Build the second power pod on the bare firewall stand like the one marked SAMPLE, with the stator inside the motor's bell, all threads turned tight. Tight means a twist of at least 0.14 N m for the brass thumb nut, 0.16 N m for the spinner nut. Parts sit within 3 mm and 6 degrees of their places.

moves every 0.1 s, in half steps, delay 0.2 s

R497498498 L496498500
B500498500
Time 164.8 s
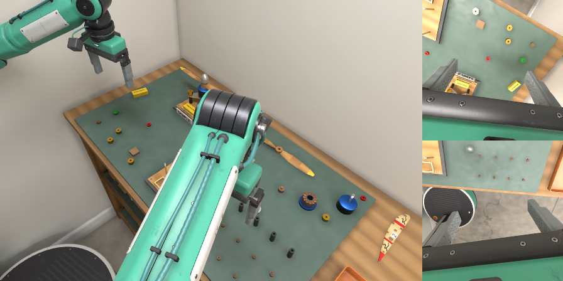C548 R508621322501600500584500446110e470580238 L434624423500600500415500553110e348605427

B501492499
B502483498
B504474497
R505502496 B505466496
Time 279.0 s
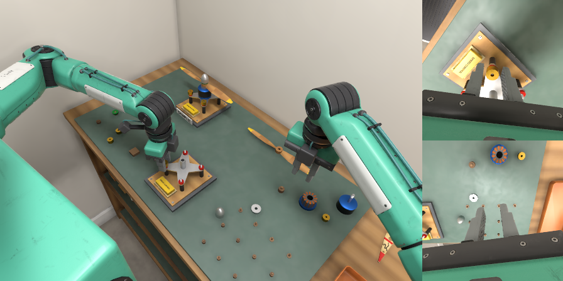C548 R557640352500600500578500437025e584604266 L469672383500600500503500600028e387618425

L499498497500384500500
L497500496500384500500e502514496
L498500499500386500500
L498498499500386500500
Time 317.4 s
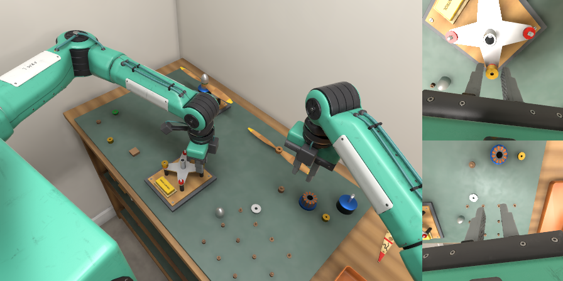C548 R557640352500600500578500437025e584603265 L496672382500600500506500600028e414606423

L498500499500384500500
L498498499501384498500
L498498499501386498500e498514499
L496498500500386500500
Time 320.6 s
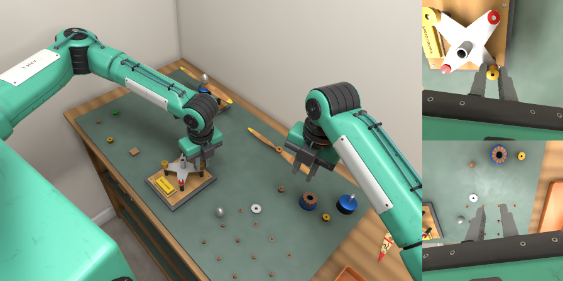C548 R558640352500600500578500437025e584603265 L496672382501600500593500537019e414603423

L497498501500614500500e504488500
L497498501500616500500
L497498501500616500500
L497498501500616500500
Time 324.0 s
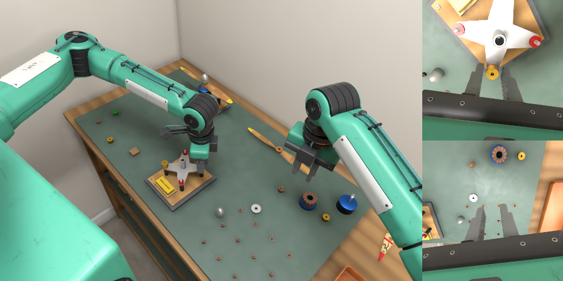C548 R558640352500600500578500437025e584604265 L496672382501600500486500599029e413607423

L498500499500384500500
L498498499500386500500e501512498
L497498501500386500500
L498498499500386500500
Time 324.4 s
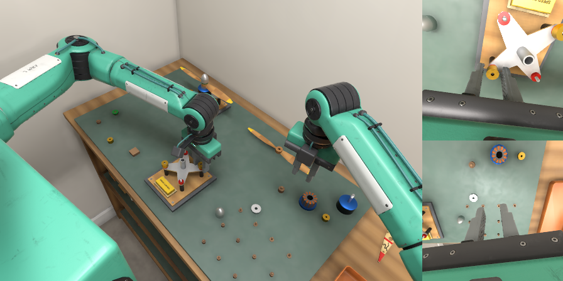C548 R558640352500600500578500437025e584603265 L496672382500600500417500556029e413609423

L498500499500384500500e498512499
L496500498501384498500
L498498499501392498500
L496498498500432500500
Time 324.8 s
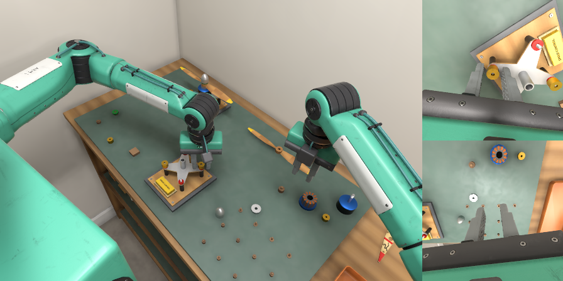C548 R558640352500600500578500437025e584603265 L496672382500600500403500478029e413612423

L498498499500472500500
hold
L498498499500500500471
hold
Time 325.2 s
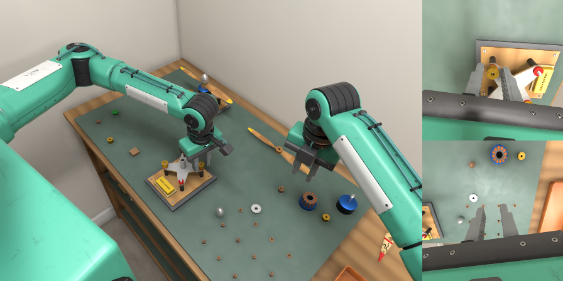C548 R558640352500600500578500437025e584603265 L496672382500600500420500440029e413613422

hold
hold
hold
hold
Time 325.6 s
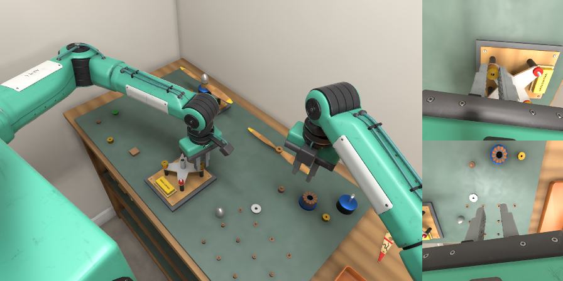C548 R558640352500600500578500437025e584603265 L496672382500600500420500440017e413613422

L498498499500546500500
L498498499500592500500e504484502
L498498499500614500500
L498498499500614500500
L498498499500616500500e501484503
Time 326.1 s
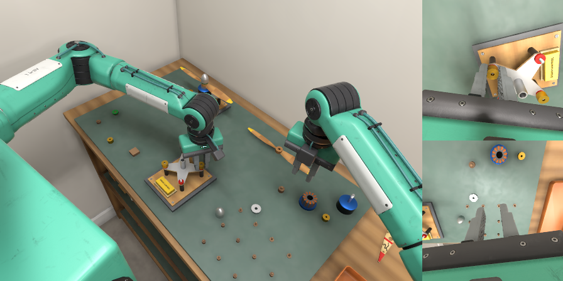C548 R557640352500600500578500437025e584603265 L496672382500600500401500488017e413611423

L498498499500616500500
L498498499500616500500
L498498499500616500500
L497498501500614500500e502486501
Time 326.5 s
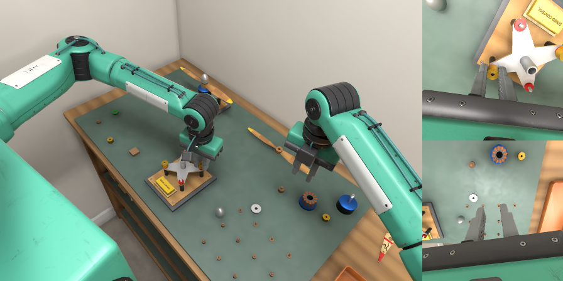C548 R557640352500600500578500437025e584603265 L496672382500600500424500565017e414608423

L497498501500614500500
L497498501500616500500
L497498501500616500500e502486501
L497498501500614500500
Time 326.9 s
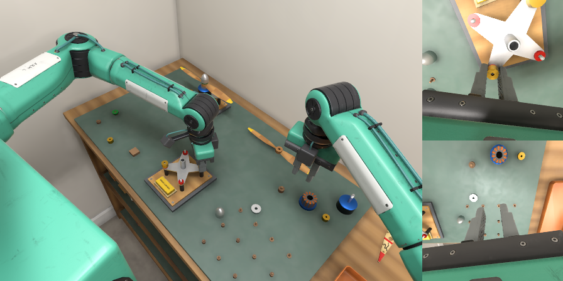C548 R558640352500600500578500437025e584603265 L496672382500600500496500600017e414606423

L497498501500614500500
L497498501500616500500
L497498501500616500500e505492498
L497498501500614500500
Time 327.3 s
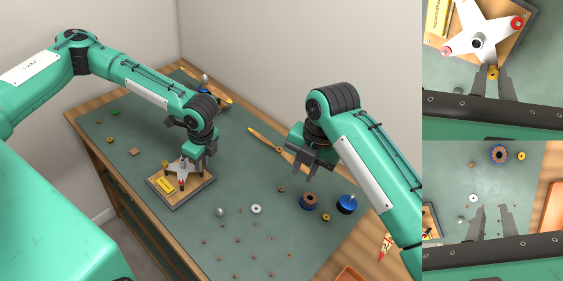C548 R558640352500600500578500437025e584603265 L496672382501600500571499571017e414604423

L497498501500614500500
L497498501500616500500e504488500
L497498501500616500500
L497498501502616501500
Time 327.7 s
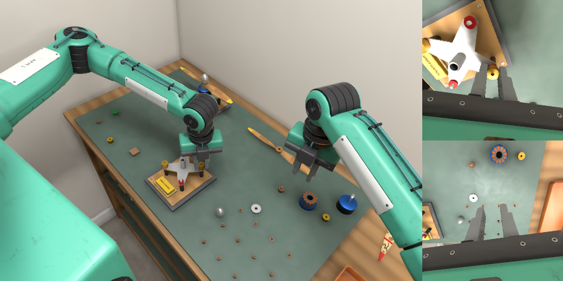C548 R558640352500600500578500437025e584603265 L496672382501600500600499496017e414602423

L497498501502616501500
L497498501500614500500e505490498
L497498501500614500500
L497498501500616500500
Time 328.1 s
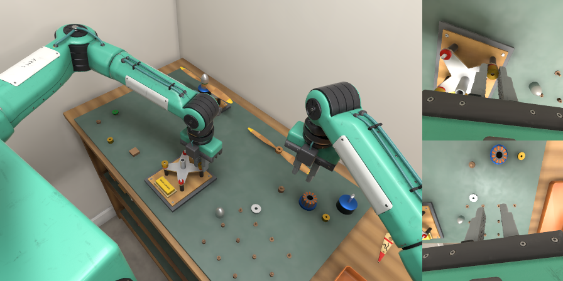C548 R557640352500600500578500437025e584604266 L496672382500600500565500424017e415600423

L497498501500608500511
L497498501500570500500e505494498
hold
hold
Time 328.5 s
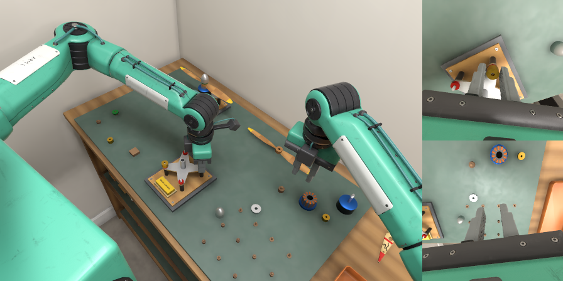C548 R558640352500600500578500437025e584603265 L496672382500600500501500400028e415599423

hold
hold
L498498499500454500500
L498498499500410500500
L498498499501388498500e497508501
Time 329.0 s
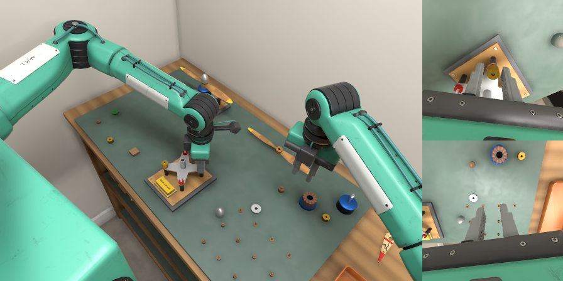C548 R558640352500600500578500437025e584603265 L496672382500600500510500400028e415599423

L496498498501384498500
L496498498500384500500
L496500498500384500500e500506500
L498500499500384500500
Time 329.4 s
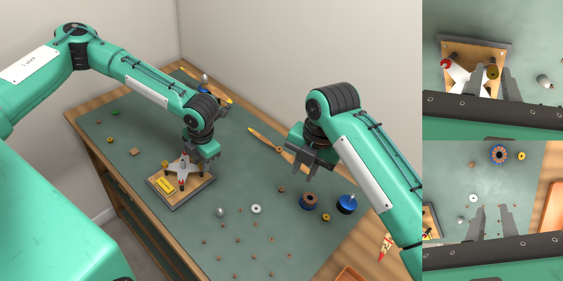C548 R558640352500600500578500437025e584603265 L496672382501600500579499439028e414601423

L498498499500386500500
L498498499500386500500
L497498501500384500500e497506501
L498498499500384500500
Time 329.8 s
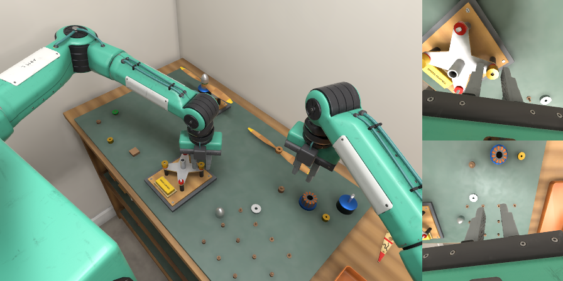C548 R558640352500600500578500437025e584603265 L496672382500600500599500516028e414603423

L498498499500386500500
L496500498500386500500
L496498500500384500500e501510498
L498498499500384500500
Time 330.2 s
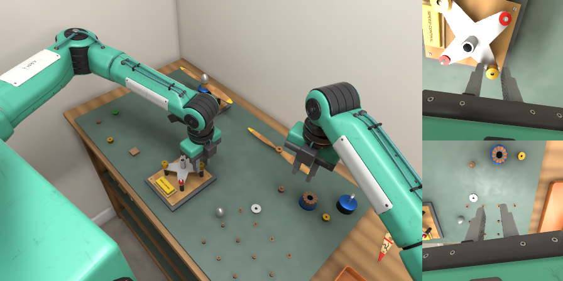C548 R558640352500600500578500437025e584604265 L496672382500600500555500584028e414605423

L498498499500384500500
L496500498500386500500e501512498
L498498499500386500500
L498498499500384500500
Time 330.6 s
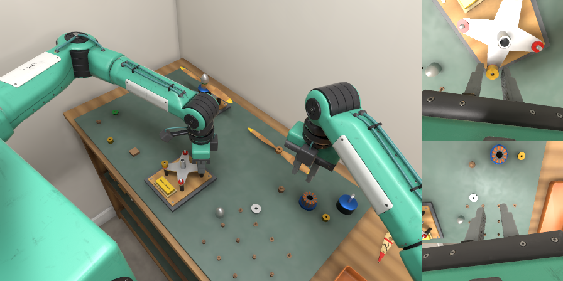C548 R558640352500600500578500437025e584603265 L496672382500600500475500597028e413606423

L498498499500384500500e501514498
L498498499501384498500
L498498499501386498500
L496500498500386500500e498512499
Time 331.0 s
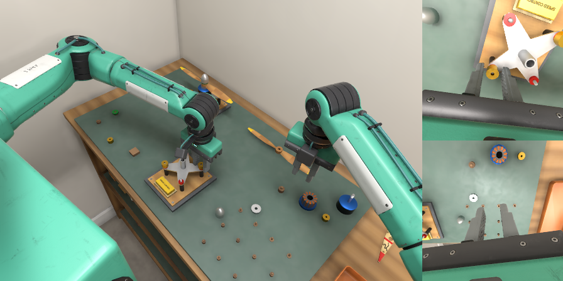C548 R558640352500600500578500437025e584603265 L496672382500600500412500548028e413609423

L496498498500386500500
L498498499500384500500
L498498499500392500500e499518497
L497500501500430500500
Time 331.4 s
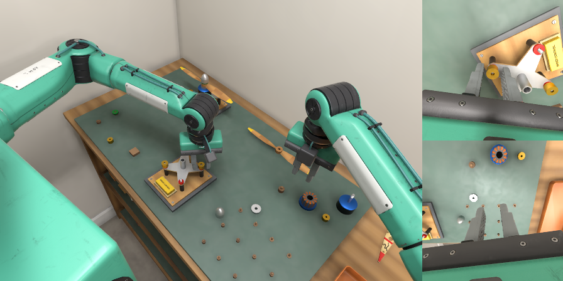C548 R558640352500600500578500437025e584603265 L496672382500600500405500468028e413612423

L498498499
hold
L496498498500500500471
hold
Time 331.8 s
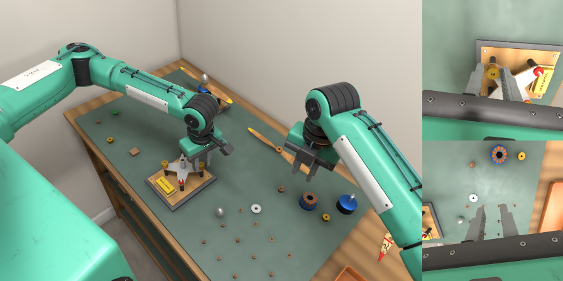C548 R558640352500600500578500437025e584603265 L496672382500600500420500441028e413613422

hold
hold
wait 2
L498498499500546500500
L498498499500592500500e504484502
